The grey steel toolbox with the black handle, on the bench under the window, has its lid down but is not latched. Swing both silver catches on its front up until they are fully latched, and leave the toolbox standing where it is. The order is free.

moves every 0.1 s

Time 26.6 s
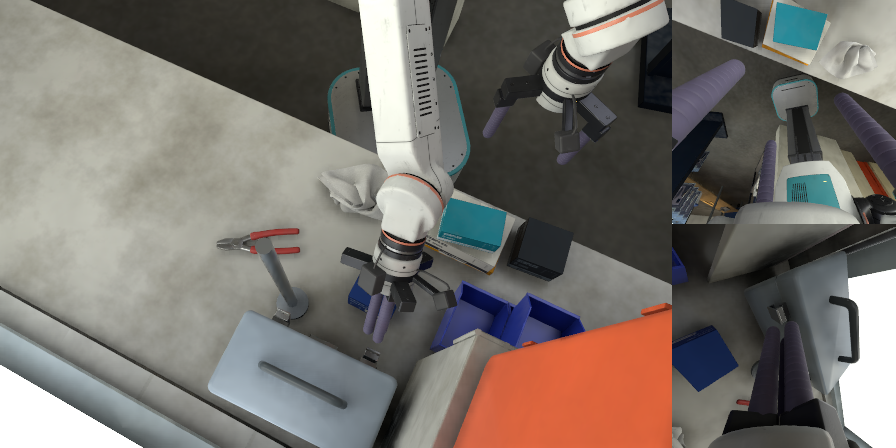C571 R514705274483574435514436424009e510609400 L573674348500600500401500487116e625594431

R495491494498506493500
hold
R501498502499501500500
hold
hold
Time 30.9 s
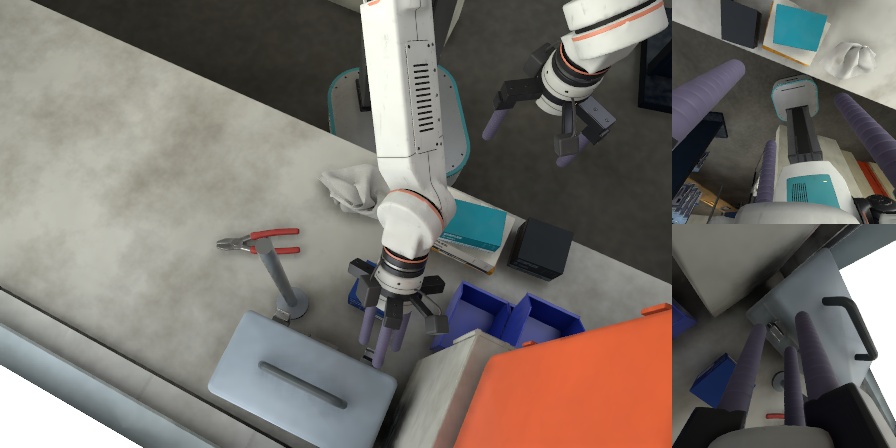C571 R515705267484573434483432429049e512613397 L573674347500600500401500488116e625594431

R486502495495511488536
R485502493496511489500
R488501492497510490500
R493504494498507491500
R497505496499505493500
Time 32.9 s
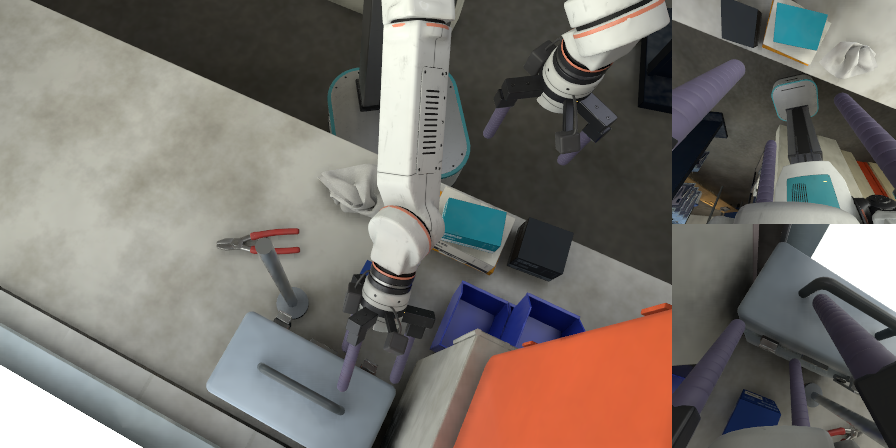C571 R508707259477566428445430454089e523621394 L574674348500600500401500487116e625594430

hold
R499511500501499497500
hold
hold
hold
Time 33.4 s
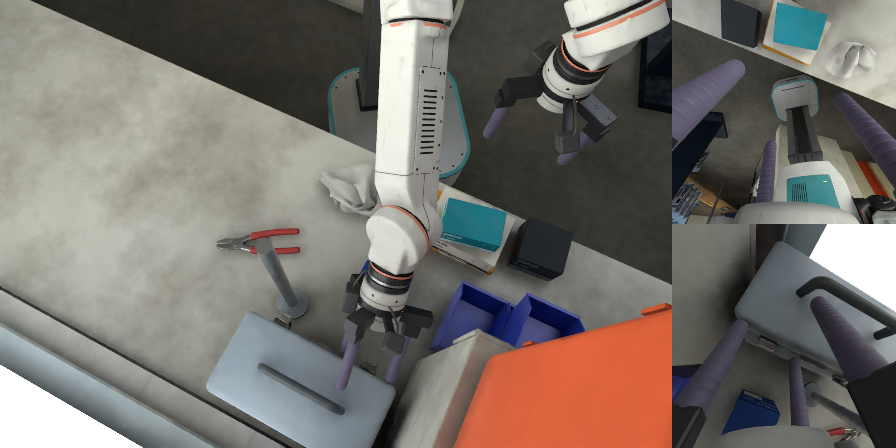C571 R507707260477565428444430455084e522622394 L573674348500600500401500488116e625595430

hold
R497513499501503497492
R495515498501507497500
R494515497501508497500
R498515497501507496500
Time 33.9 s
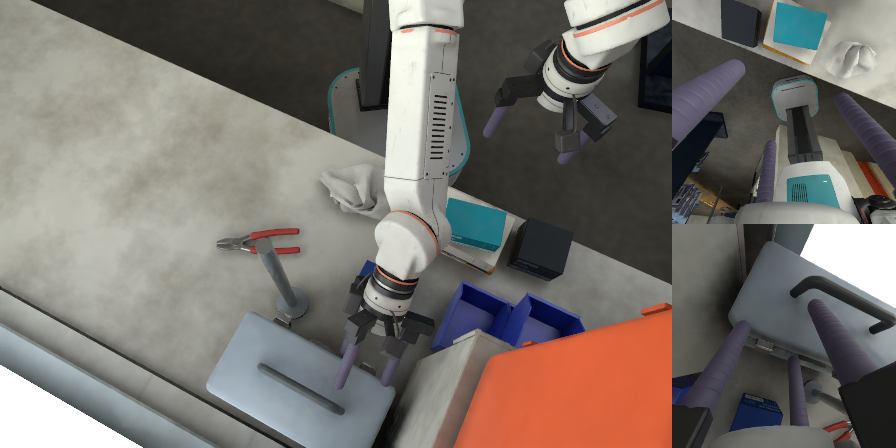C571 R506707259469565430441430460078e526625393 L573674348500600500401500488116e625595430

R498515497501505496500
hold
hold
R498515499500502496500
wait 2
Re491504494
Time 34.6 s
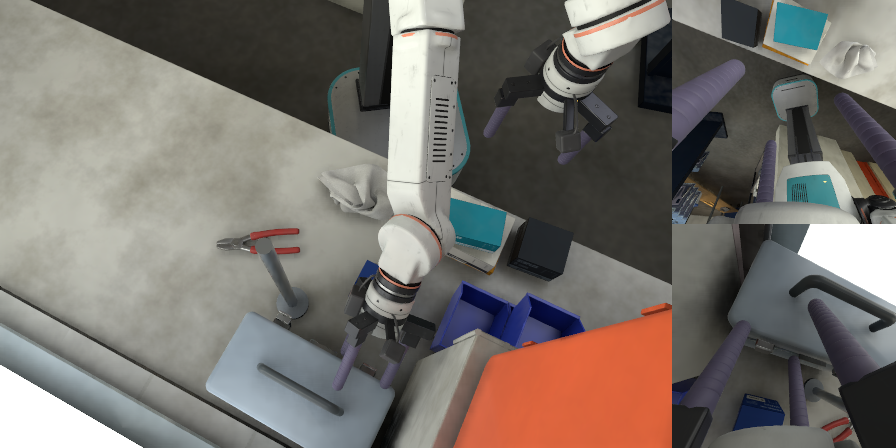C571 R506707258468566432440430461078e526626392 L574674348500600500401500487116e625595430

Re486503493
Re484503493
Re484504493
R499515499e483505493
Re483505493
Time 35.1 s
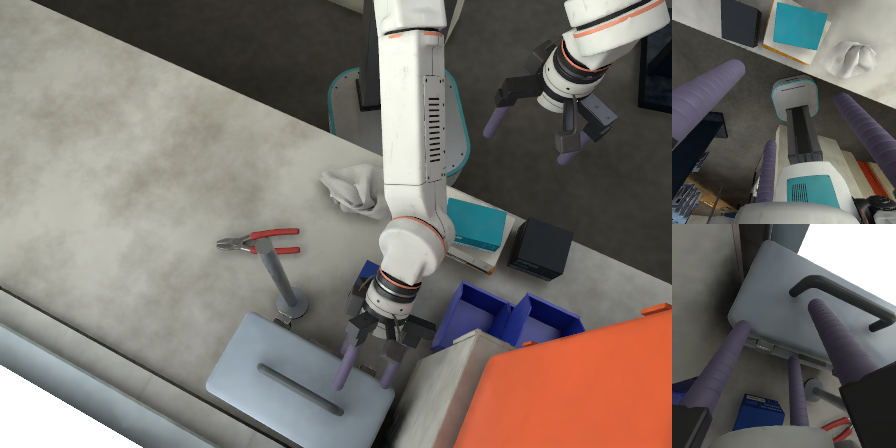C571 R506707258468565432440430461078e519624391 L573674348500600500401500488116e625594430

Re482505493
Re482506493
Re481507493
Re480508492
Re479508492
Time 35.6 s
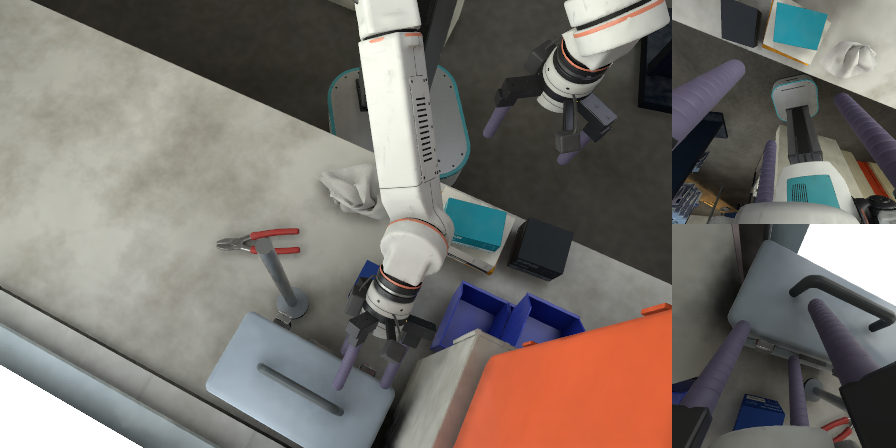C571 R506707258468565432440430461078e510623389 L573674348500600500401500488116e625595430

Re479509492
Re479510492
R499514500500500496500e478509494
R500508504500494497500e480498500
R502501507500488499500e481488506
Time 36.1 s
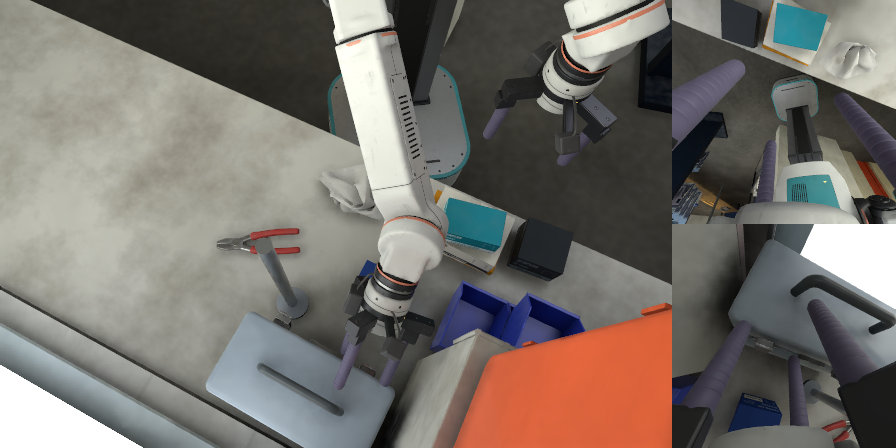C571 R506707259471565430444429458077e501623389 L573674347500600500401500488116e625595430

R503494509500489499500e484487507
R503488509500495499500
R500487509501499501500
hold
hold
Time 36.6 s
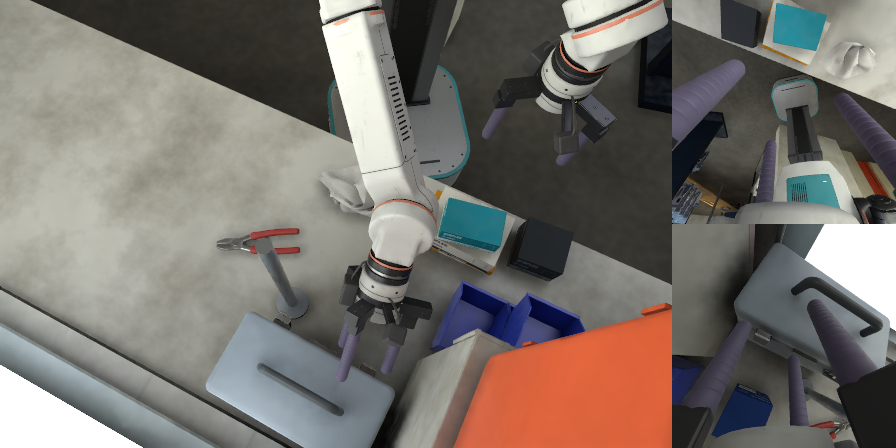C571 R507704262476565428448429453077e497617392 L573674348500600500401500488116e625594431

hold
R495499505501502504500
R490499510502504509500 L500499502
R487499513503505513500
R485499514504506515500
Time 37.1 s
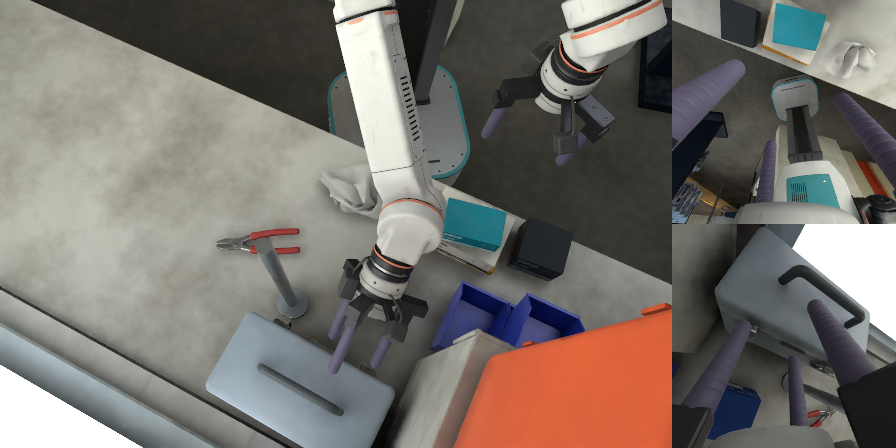C571 R502704266462564433456424453077e501616393 L573674348500600500401500488116e625594431

R482499514504506516500
R482500513504507516500
R481500513504507516500
R482500513504507516500
R482499513504507516500e514516492
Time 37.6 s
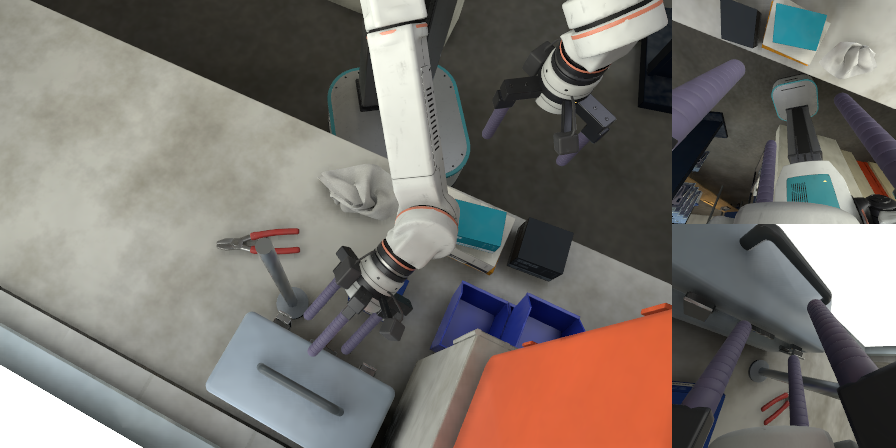C571 R492704272437553443474417451077e511619392 L573674348500600500401500488116e625594431

R482498512504507516500
R481499512503507516500
R482499511503506516500
R483499510504506515500
R484499508503506513500
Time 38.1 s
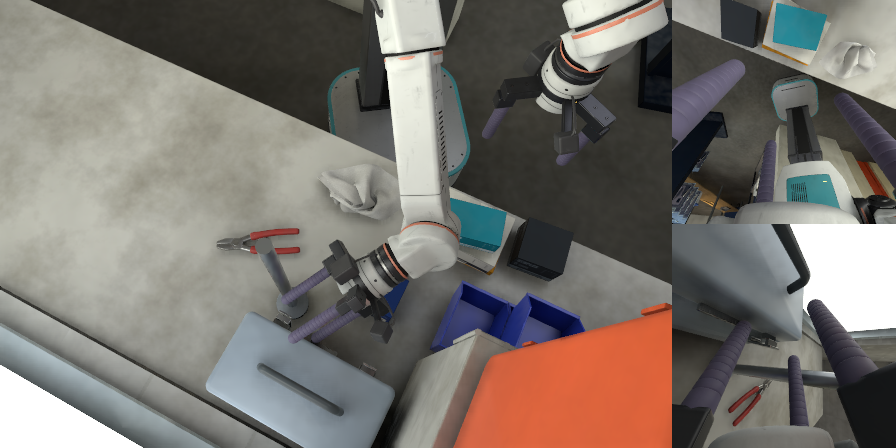C571 R482704277419536455492416447077e518627389 L573674348500600500401500487116e625594431

R487500506502505511500
R491500504502503508500
R494503502
R496506501501501501500
R498510502502500500500
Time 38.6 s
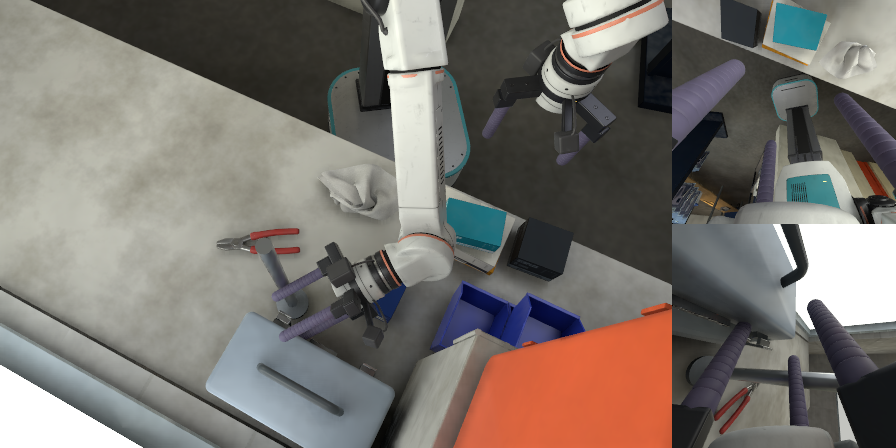C571 R478705278414529459498416445076e521632387 L573674348500600500401500487116e625594431

R499515502504500500500
R499516502 L500500499
hold
hold
hold
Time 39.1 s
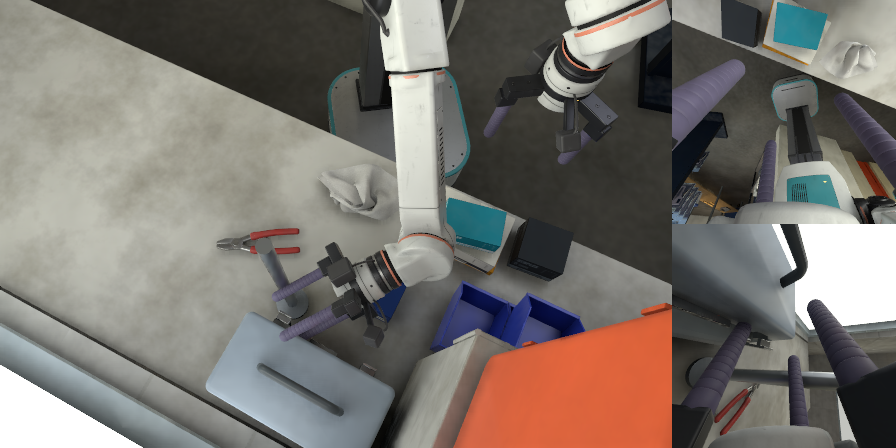C571 R478705278413528459499416446076e521634386 L574673348500600500401500488116e625594430

R497515498505493499492e491499498
R496515495506487499500
R495515495506484499500
R495515496506485500500 L498500499
R496516500506490500500
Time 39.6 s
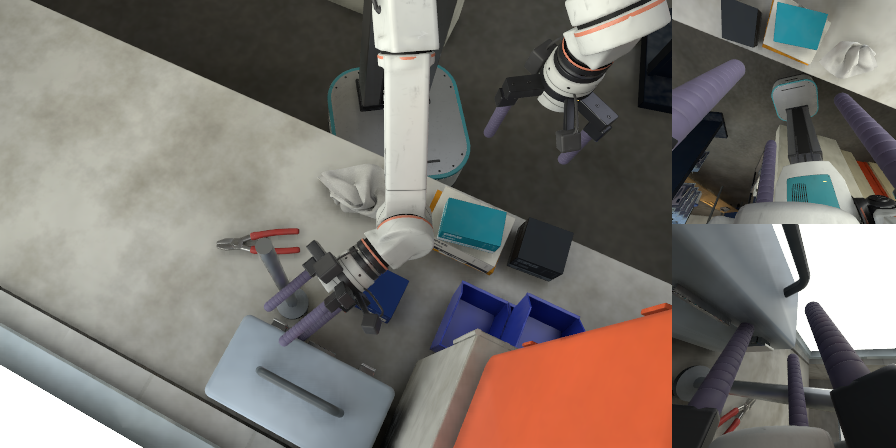C571 R477705275423528442510416447070e519627389 L574673348500600500401500487116e625595430

hold
hold
hold
R498516502 L499500499
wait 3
R500508502503504500509
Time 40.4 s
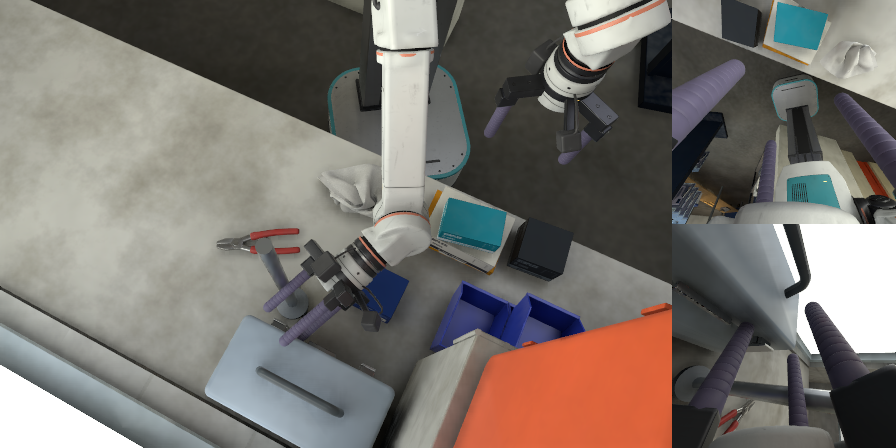C571 R477705275425528440511416447070e519626390 L574674348500600500401500488116e625594430

R503500503501509500500 L498500499
R506493504501507500500
R510487504501501500500
R514484508502496499500e498486507
R518488511504492498500
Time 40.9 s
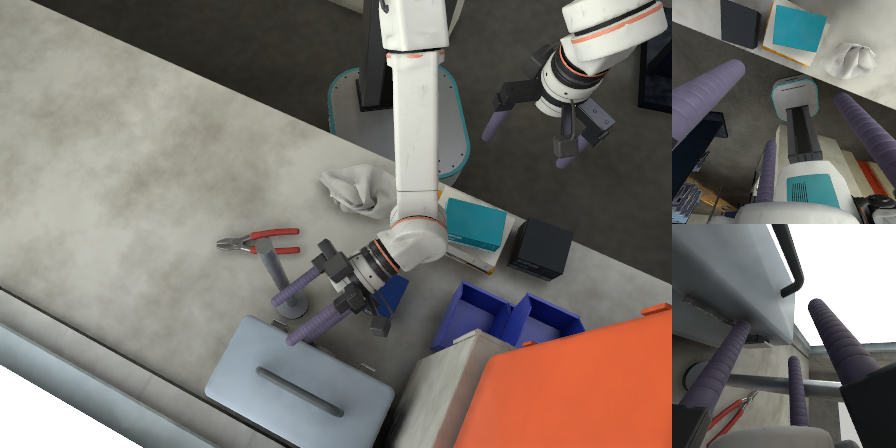C571 R481702277422529445507416446079e521624392 L573674347500600500401500488116e625594431

R522491513505489496500
R524493513505488495500 L500500501
R516496508503492497500
hold
R501501500
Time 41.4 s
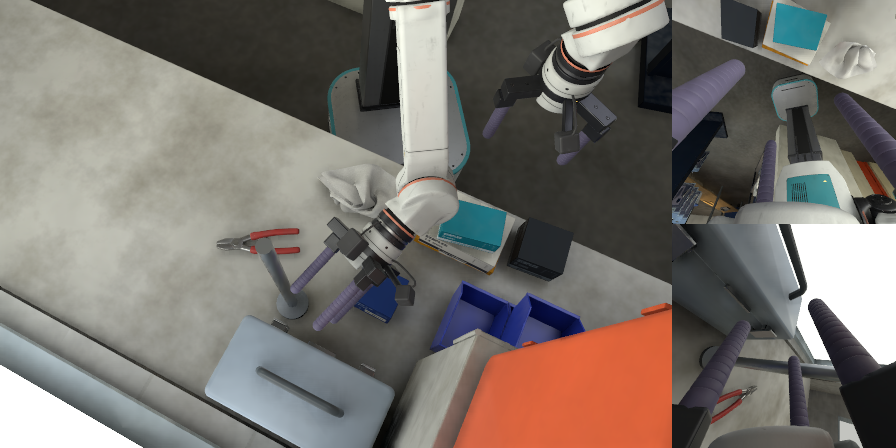C571 R490699281433537436511419442079e520614399 L573674348500600500401500487116e625594431

hold
R502498503501499499537 L500499502
R512496509503494497500
R522495515504489496500e490482512
R525495517504488495500e487480514
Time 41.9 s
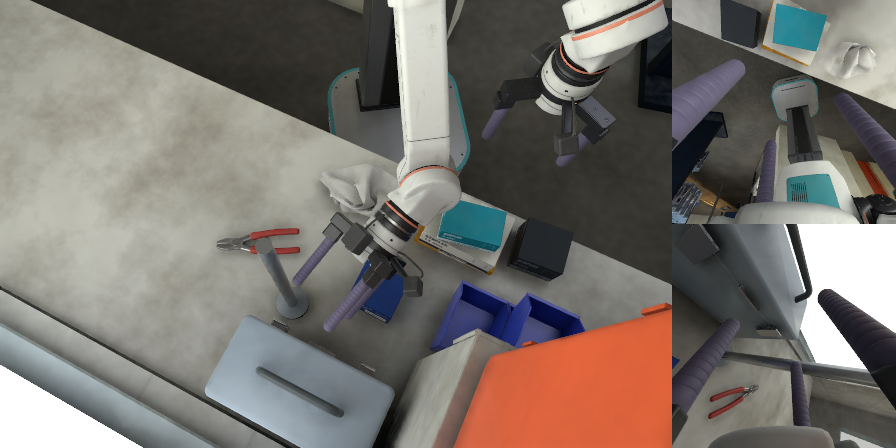C571 R495698284440542432513421440114e518608402 L573674347500600500401500488116e625594431

R522497516505488495500
R516499513505490496500
R509500510504492497500
R505500506
hold
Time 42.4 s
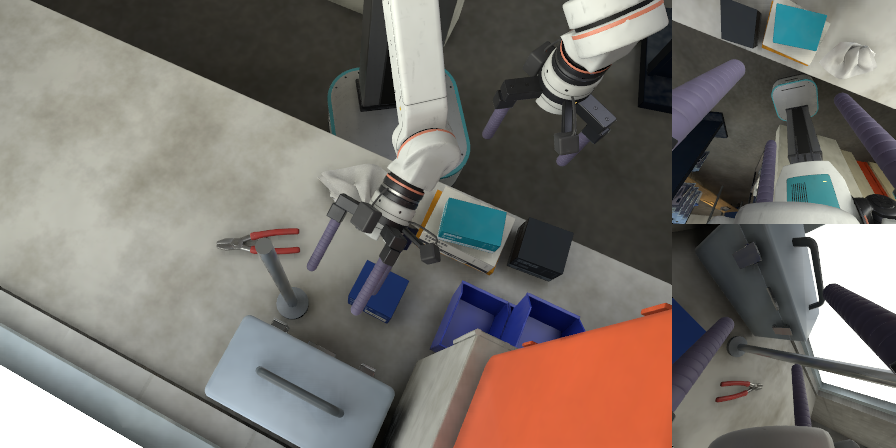C571 R502698290454550426519424437116e512601409 L573674347500600500401500487116e625594431

hold
hold
hold
hold
hold
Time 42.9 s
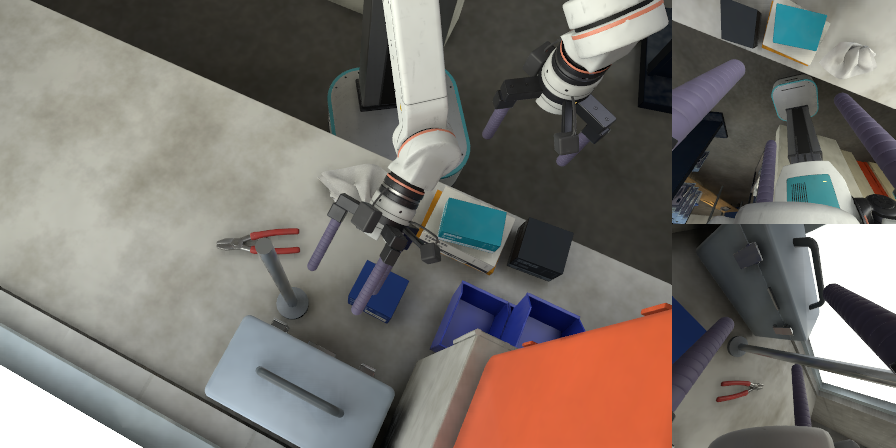C571 R502698290454550427518425437116e512600409 L573674347500600500401500488116e625594431

hold
hold
hold
hold
hold
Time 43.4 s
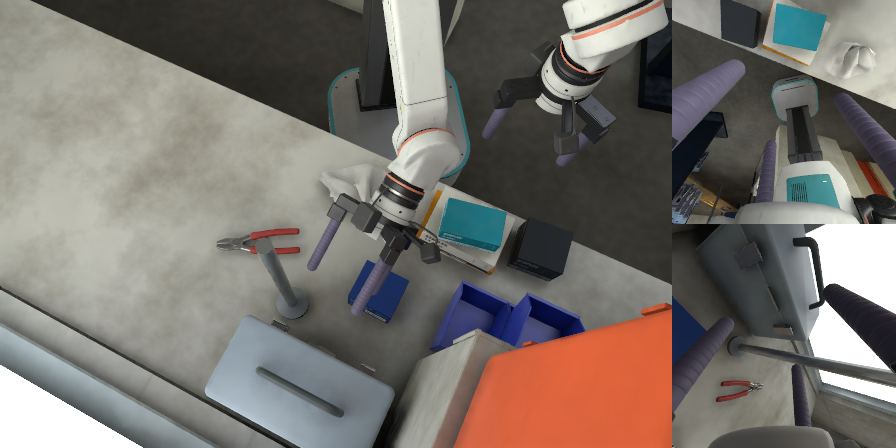C571 R502698290454550427518424437116e512600409 L573674347500600500401500488116e625594431

done
